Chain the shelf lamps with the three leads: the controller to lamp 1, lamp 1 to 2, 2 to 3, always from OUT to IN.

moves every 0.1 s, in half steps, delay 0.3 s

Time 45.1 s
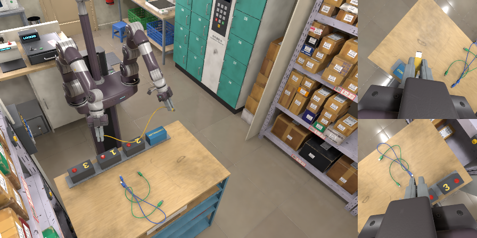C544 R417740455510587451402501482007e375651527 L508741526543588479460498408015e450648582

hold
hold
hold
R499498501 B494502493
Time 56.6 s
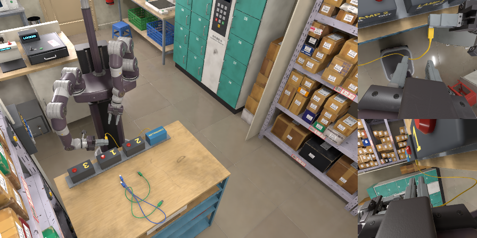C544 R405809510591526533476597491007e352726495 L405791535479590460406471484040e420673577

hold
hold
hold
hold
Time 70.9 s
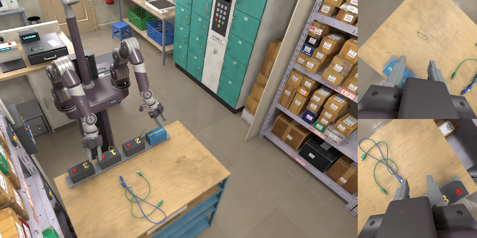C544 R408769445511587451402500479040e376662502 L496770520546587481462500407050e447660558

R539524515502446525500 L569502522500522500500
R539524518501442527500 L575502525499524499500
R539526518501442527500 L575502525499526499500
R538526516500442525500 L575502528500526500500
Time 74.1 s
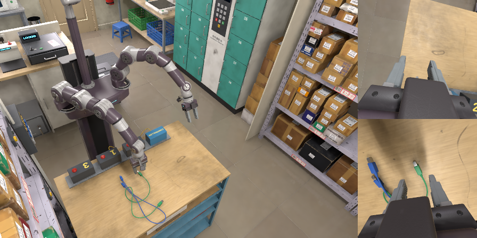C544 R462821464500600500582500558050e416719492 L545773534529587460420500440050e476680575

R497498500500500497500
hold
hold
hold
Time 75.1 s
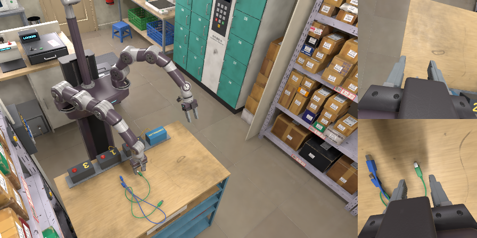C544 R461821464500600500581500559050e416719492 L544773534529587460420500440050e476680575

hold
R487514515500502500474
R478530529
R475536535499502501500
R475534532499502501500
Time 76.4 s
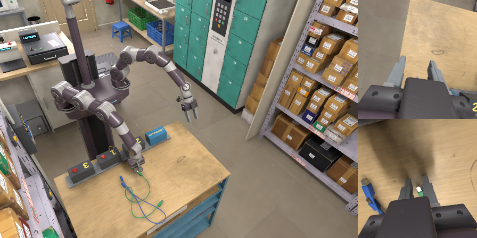C544 R456835472499600500582501557024e417724494 L544773534529587460420500440050e475680575

R497498500500500500476
hold
hold
hold
R496494501
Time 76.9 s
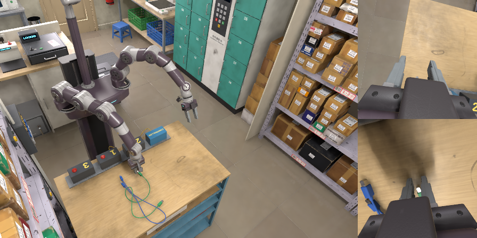C544 R456835471499600500582501557007e417724494 L544773534529587460420500440050e475680575

R497472500
R497448500
R497426497501504499500
R497410494501508496500
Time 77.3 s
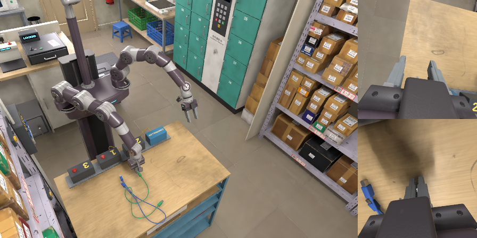C544 R456833472500600500582501557007e417722494 L544773534529587460420500440050e475680575

R500394486503518492500
R502382479504528487500
R502374476506536483500
R502372476509542480500
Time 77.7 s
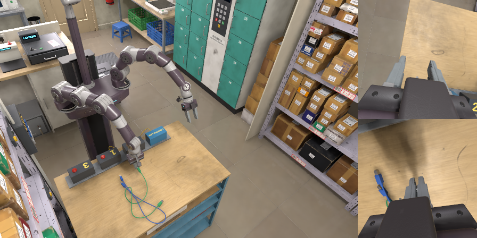C544 R457815470503600500586497552007e414706494 L544773534529587460420499440050e475680575

R505370476510546476500
R505370476512550475500
R503370477513550473500
R505370479515550472500
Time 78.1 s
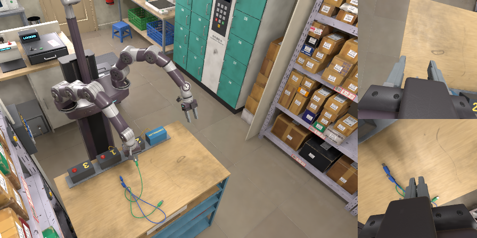C544 R458789465518598502595482525007e405685493 L544773534529587460420499440050e476680575

R505370479516552468500
R505370479518552466500
R503368480519550468500
R502368482520548466500
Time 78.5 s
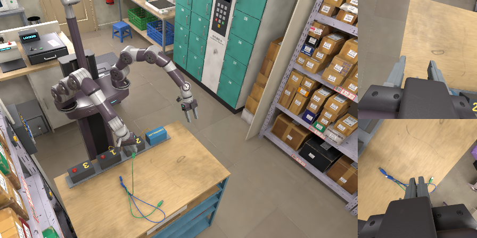C544 R459762461540592501591461486007e392669496 L544773534529587460420499440050e476680575

R500368483522548465500
R500368483525546465500
R499368484526544464500
R500366483525542462500
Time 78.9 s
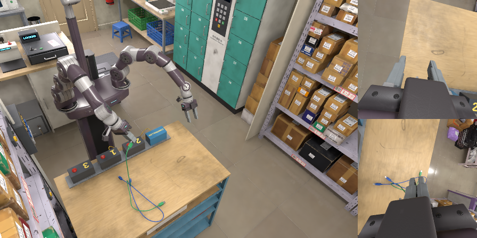C544 R460734457561579495567446450007e379657502 L544773534529587460420500440050e476680575

R500366483526540461500
R499368484529536461500
R499370487529534461500
R499372490529530461500
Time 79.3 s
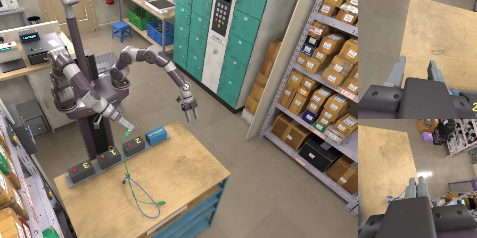C544 R460706453577562487532445423007e369651509 L544773534529587460420500440050e476680575

R500376492532526461500
R499380493532524461500
R499382493530520462500
R497386494530518462500
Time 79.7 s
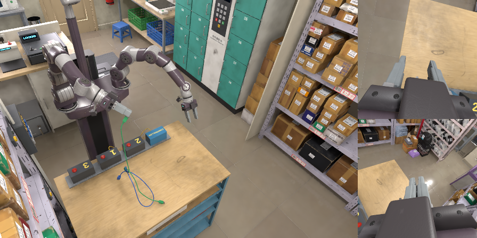C544 R460677451590540480496463407007e363648514 L544773534529587460420500440050e476680575

R497388497530514462500
R499390499530512462500
R499390499530510462500
R497392500530508462500
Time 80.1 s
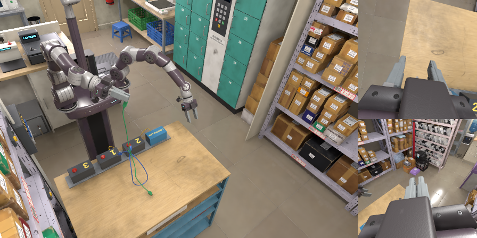C544 R460656450595522476479485403007e361647517 L544773534529587460420500440050e476680575

R497392500530506462500
R496394499530504462500
R494408500526502466500
R494430500519500473500
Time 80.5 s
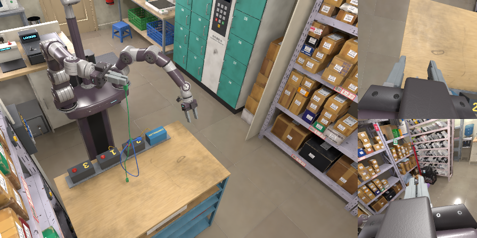C544 R461633450596502473473513405007e361647517 L544773534529587460420500440050e476680575

R497460500510500485500
hold
hold
hold
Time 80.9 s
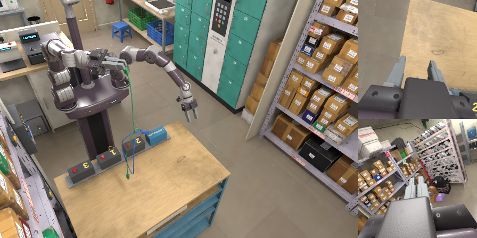C544 R460619450595489472477532408007e362647515 L544773534529587460420500440050e476680575

hold
hold
hold
R493500501
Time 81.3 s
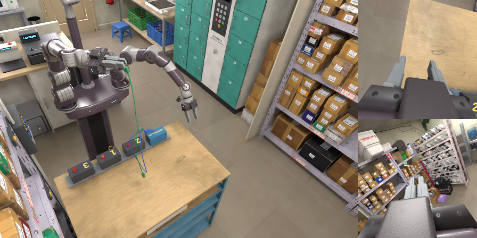C544 R461619450595488472477532408007e362647515 L544773534529587460420500440050e476680575

hold
hold
hold
hold
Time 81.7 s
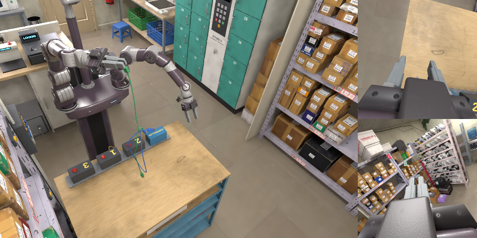C544 R460619450595488472477532408007e362647516 L544773534529587460420500440050e476680575

hold
hold
hold
hold
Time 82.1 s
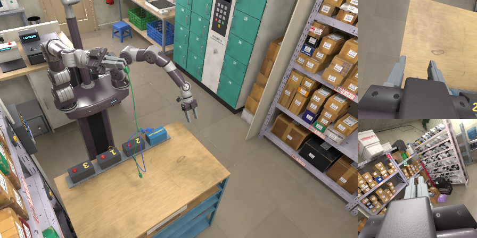C544 R460619450595488472477532408007e362647516 L544773534529587460420500440050e476680575

hold
hold
hold
hold
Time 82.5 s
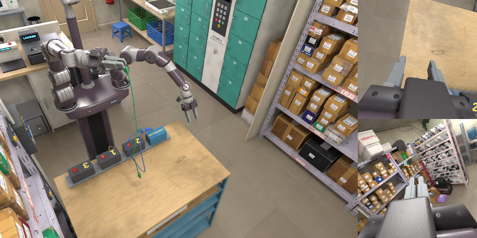C544 R460619450595488472477532408007e362647516 L544773534529587460420500440050e476680575

hold
hold
hold
hold
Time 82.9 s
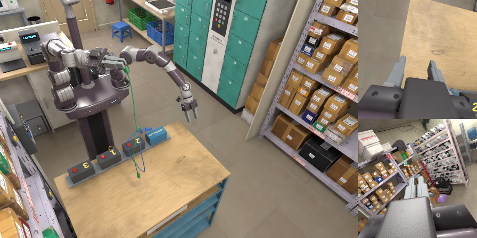C544 R460619450595488472477532408007e362647516 L544773534529587460420500440050e476680575

hold
hold
hold
hold
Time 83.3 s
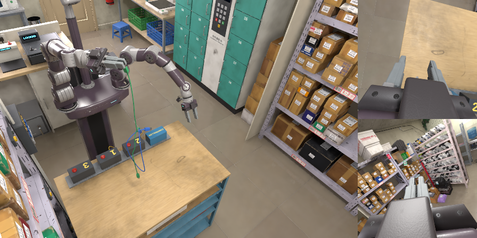C544 R460619450595488472477532408007e362647516 L544773534529587460420500440050e476680575

hold
hold
hold
hold
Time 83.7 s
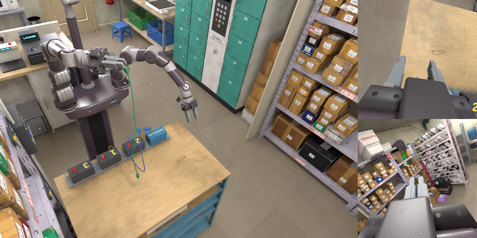C544 R460619450595488472477532408007e362647516 L544773534529587460420500440050e476680575

hold
hold
hold
hold
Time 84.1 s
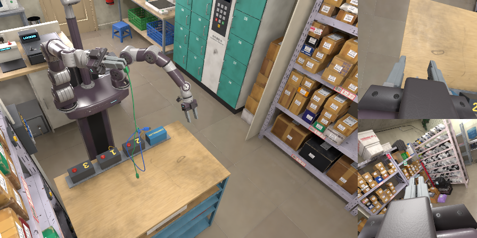C544 R460619450595488472477532408007e362647516 L544773534529587460420500440050e476680575

hold
hold
hold
hold
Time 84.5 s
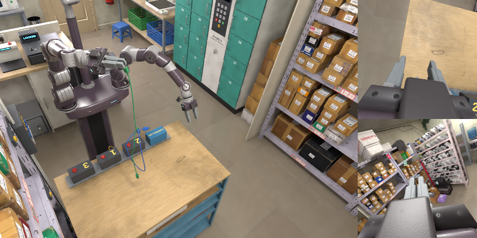C544 R460619450595488472477532408007e362647516 L544773534529587460420500440050e476680575

hold
hold
hold
hold
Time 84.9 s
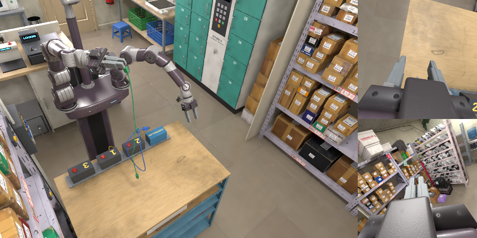C544 R460619450595488472477532408007e362647516 L544773534529587460420500440050e476680575

hold
hold
hold
hold
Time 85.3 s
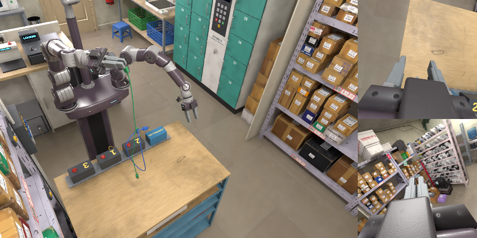C544 R460619450595488472477532408007e362647516 L544773534529587460420500440050e476680575

hold
hold
hold
hold
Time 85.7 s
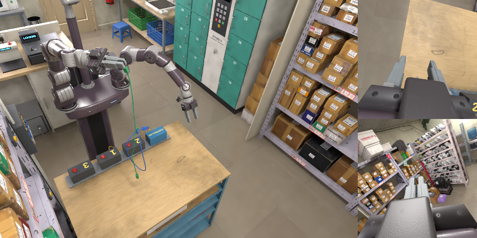C544 R460619450595488472477532408007e362647516 L544773534529587460420500440050e476680575

hold
hold
hold
hold
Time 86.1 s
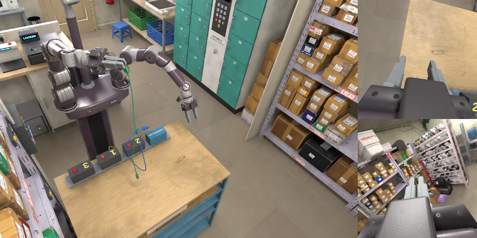C544 R460619450595488472477532408007e362647516 L544773534529587460420500440050e476680575

hold
L480498483509504497514
L464500463520508495500
L451500447526510492500
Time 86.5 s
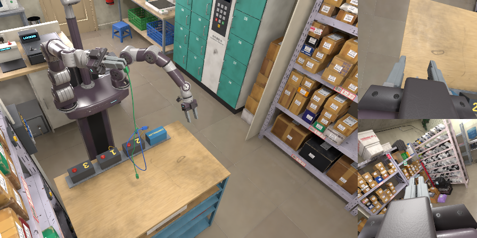C544 R460619450595488472477532408007e362647516 L544773534529587460420500440050e476680575

L446498438527512491500
L443498433523512486500
L443498430516514482500
L440496424505518479500
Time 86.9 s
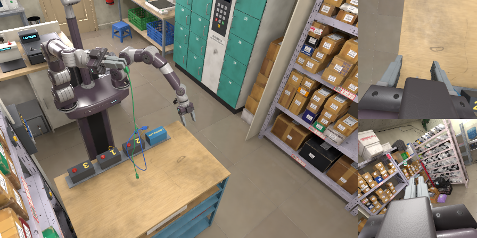C544 R460619450595488472477532408007e362647516 L536773524532591472416513447064e471676565

L436494420496522479500
L432494410485528481500
L429494407478532488500
R499498501 L439496420475530497500
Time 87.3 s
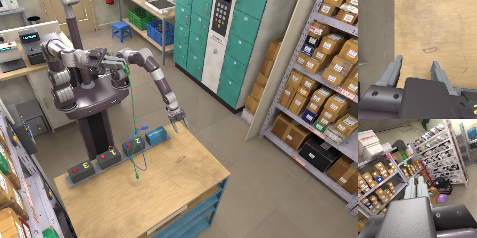C544 R460619450595488472477532408007e362647516 L524773507541587473413528459064e462675556

L450496437476528501500
L454500447476526504500
L451498441473528507500
L438496427467536512500
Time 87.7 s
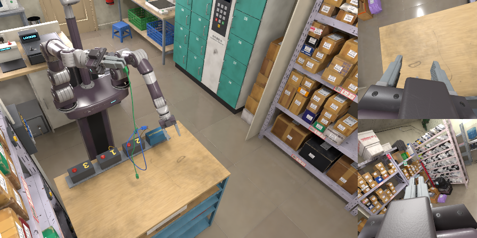C544 R460619449595488472477532408007e362647516 L511772490537579451408527474064e459674551

L425494417464542518500
L422492414461546521500
L425490414461546521500
L426490418463546522500
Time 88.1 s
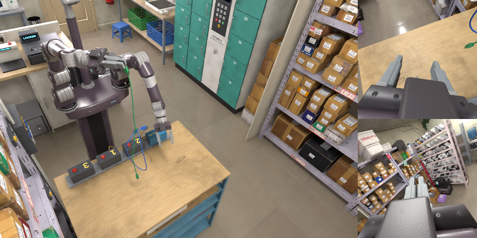C544 R460619450595488472477532408007e362647516 L496771472512566426401514496064e461677547

L432488427464544521500
L446490444470536518500
L462492461477524514500
L483494483487512507500
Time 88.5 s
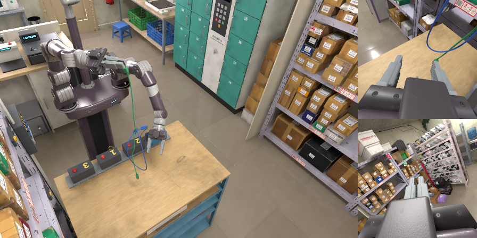C544 R460619449595488472477532408007e362647516 L482770457481548414403503523064e465689540

hold
hold
hold
hold
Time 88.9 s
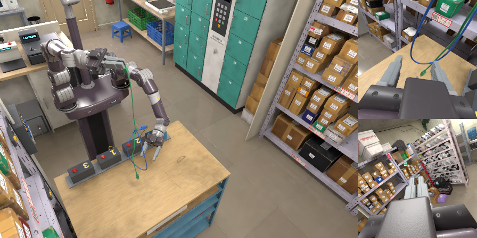C544 R460619449595488472477532408007e362647516 L477769451468538413406500535064e467696537

hold
L501498501
L503498503
hold
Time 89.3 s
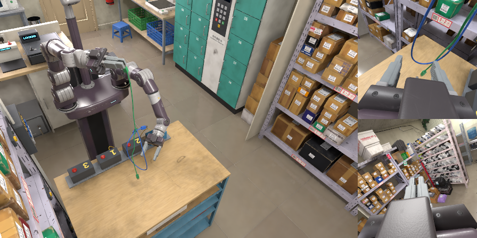C544 R460619449595488472477532408007e362647516 L478769451468538413406500534064e467696537

hold
hold
L493506482
L488514462
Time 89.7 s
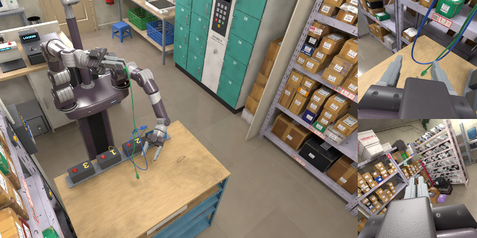C544 R460619449595488472477532408007e362647516 L478769452468538413406500534064e467696537

L485518450
L487518449
L487518452
L487516452
L488516456
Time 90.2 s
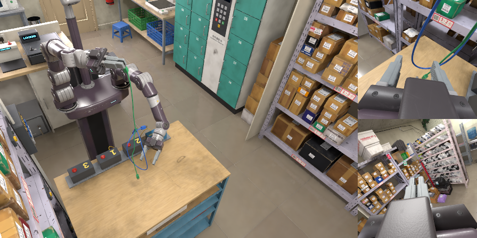C544 R460619449595488472477532408007e362647516 L476773442468538413406500534064e465703532

L489514460
L493508476
hold
hold
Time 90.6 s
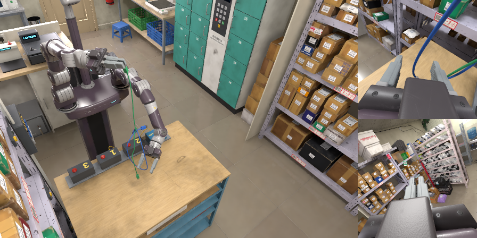C544 R460619449595488472477532408007e362647516 L474776433468538413406500535064e463712528

hold
hold
hold
hold
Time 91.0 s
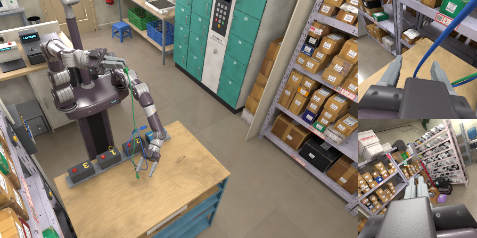C544 R460619449595488472477532408007e362647516 L473777431468538413406500534064e462713528

L499498504
hold
hold
hold
L499498501500500500460
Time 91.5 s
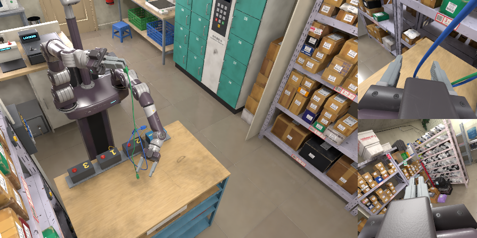C544 R460619449595488472477532408007e362647516 L473777431468538413406500534064e462713528

L499498501500500500460
L497498503500500500460
L497498503500500500476
hold
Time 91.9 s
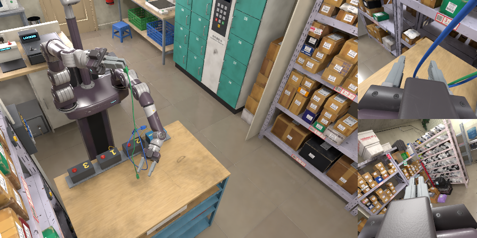C544 R460619449595488472477532408007e362647516 L473777431468538413406500534024e462713528

hold
hold
hold
hold
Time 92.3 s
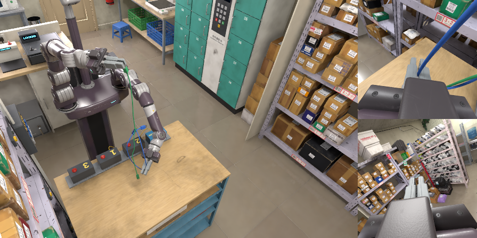C544 R460619449595488472477532408007e362647516 L473777431468538413406500534007e462713527

hold
R492502500499504499500 L504504516501498499500
R482510495499508499500 L512516538504496499500
R473514492497512497500 L519524557509494497500
R472516491497514497500 L522528565511492497500
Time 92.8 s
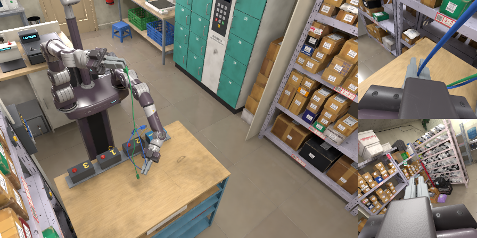C544 R460619449595488472477532408007e361647516 L473777431468538413406500534007e462712528

R472516491497514497500 L522530565511492497500
R473518490497514497500 L523530564511492497500
R473518490497514497500 L523530564511492497500
R476516490499512499500 L522530563511492497500
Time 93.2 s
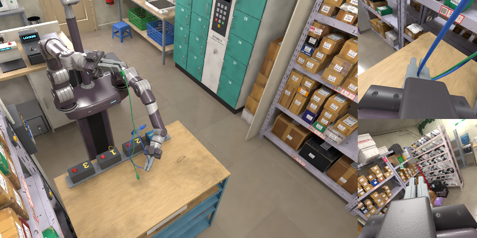C544 R455622447592486464469531410007e358646520 L478783442474543414404500529007e465707532

R480510494499508499500 L520532564511492497500
L522532565511492497500
L522530565513492496500
L523530564511492497500
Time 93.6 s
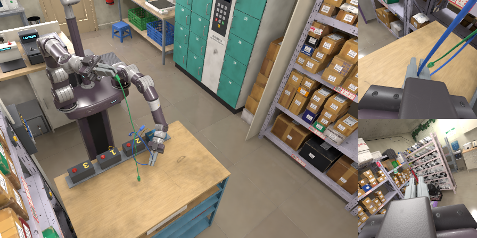C544 R450626444588483456462530412007e355645523 L483790456480550416403499523007e469704536

L520530561511492497500
L519526554511494497500
L512520541509496497500
L505508520
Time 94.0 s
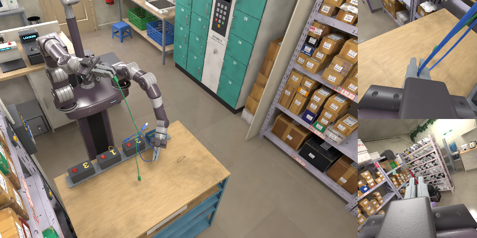C544 R449626444588483455461530413007e355645523 L488797469486558419401499517007e473703541

L500500506500498500500
hold
hold
hold
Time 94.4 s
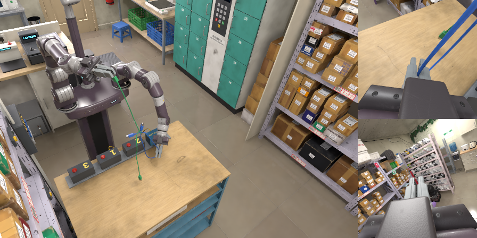C544 R450626444588483455461530413007e355645523 L490800476489561422401500514007e474703542

hold
hold
R499496504
hold
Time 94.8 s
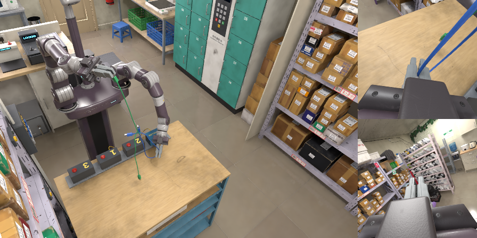C544 R449626444588483455461530413007e355645523 L490800476489561422401500514007e474703542

hold
hold
hold
R496494501 L500502503
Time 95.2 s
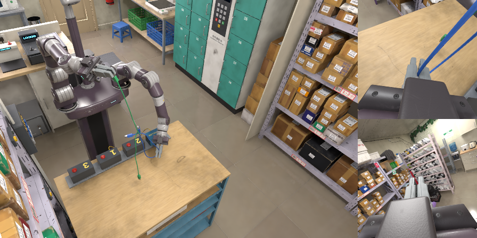C544 R450626444588483455461530413007e355645523 L490800476489561422401500514007e474703542

R494490500499502499500 L503506506501500499500
R494488500 L504508507503500500500
R494486500 L503508509
R493486498500502500500 L503508509
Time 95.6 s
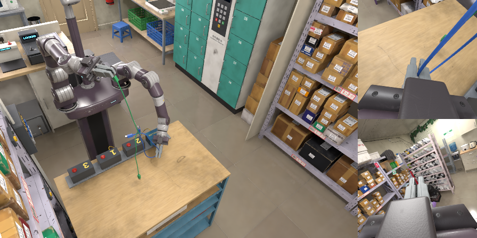C544 R449626444588483455461530413007e355645523 L490801476489561422401500514007e475704543

R493486498 L503508509501498499500
R493486498499504499500 L504506507
R493486498 L504506507503500500500
R493484501 L504508507503500500500
